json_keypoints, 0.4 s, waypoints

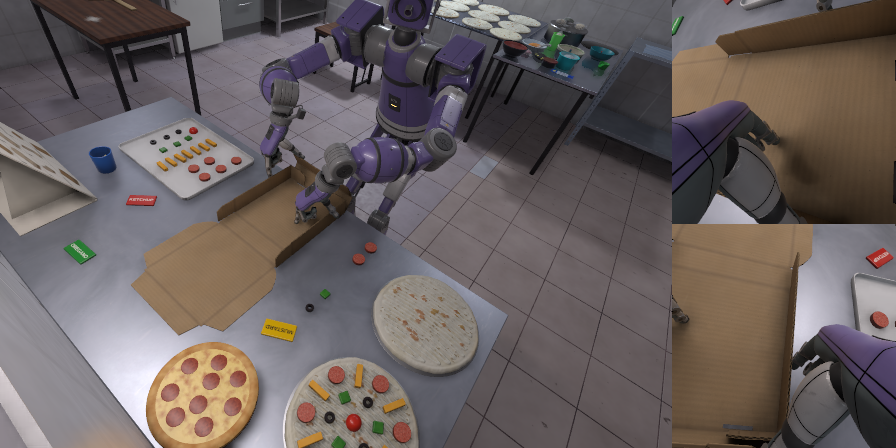R 553 -63 70, -31 32 -90, 87 -29 -40, 72, tips 15 -13 123, 14 105 123, 6 44 74, -10 40 66. L 621 124 30, -20 23 -95, -63 72 30, 71, tips 15 12 123, 15 -105 124, 6 -43 74, -10 -40 66. Base. Camera 1192 542 759, -59 -36 -72, -62 77 12
{"right": {"points": [590.3, -101.3, 177.2, 513.4, -49.8, 88.1, 593.2, -76.5, 51.2], "thumb": [15.3, -12.8, 122.8], "index": [14.0, 104.6, 123.5], "middle": [6.0, 43.6, 74.2], "ring": [-10.0, 40.2, 66.3]}, "left": {"points": [644.6, 97.4, 145.0, 592.2, 157.3, 44.2, 649.6, 91.7, 16.8], "thumb": [14.8, 12.1, 123.0], "index": [15.3, -105.1, 123.8], "middle": [6.1, -43.5, 74.1], "ring": [-10.0, -40.0, 66.0]}, "base": [0.0, 0.0, 0.000]}

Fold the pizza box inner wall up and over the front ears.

{"right": {"points": [624.3, -100.0, 175.0, 557.5, -52.3, 79.6, 624.5, -74.0, 51.9], "thumb": [14.4, -7.9, 124.6], "index": [17.0, 101.6, 124.3], "middle": [5.8, 43.6, 74.1], "ring": [-9.9, 40.3, 66.2]}, "left": {"points": [646.9, 95.9, 128.3, 589.7, 159.4, 31.9, 648.8, 94.0, -0.6], "thumb": [19.3, 9.6, 124.2], "index": [13.6, -115.4, 119.3], "middle": [6.1, -43.5, 74.2], "ring": [-9.9, -40.0, 65.3]}, "base": [0.0, 0.1, 0.001]}
